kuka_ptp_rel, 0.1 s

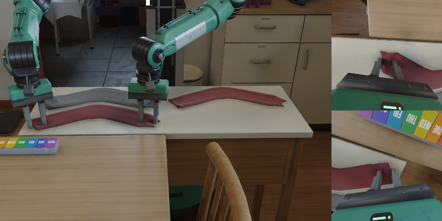R joints 44 36 -45 60 54 -83 -16, 674 -409 814, -1 2 -100, 47 -88 -2, 29. L joints 58 -7 -74 42 54 -78 41, 663 -82 814, 0 -1 -100, -13 -99 1, 31. Torso joints 753. Base. Camera 1650 -74 1377, -88 4 -48, 4 100 1

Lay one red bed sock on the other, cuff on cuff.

R: PTP_REL {A1 -0.13, A2 -0.04, A3 0.01, A4 0.18, A5 0.02, A6 0.00, A7 0.10}
R: GRIP(16.9)
L: PTP_REL {A1 0.10, A2 -0.64, A3 -0.02, A4 -0.93, A5 -0.02, A6 0.03, A7 -0.18}
L: GRIP(21.6)
